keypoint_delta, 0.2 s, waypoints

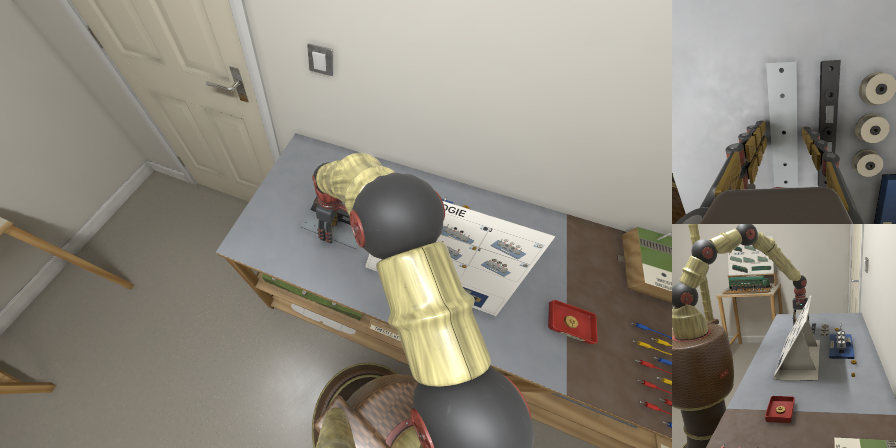R -18 859 462, 0 100 -1, 40 1 92, 58. Base. Camera 885, 0 87 49, 100 0 0

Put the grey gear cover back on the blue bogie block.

R500504499509501524491499482 B500500500
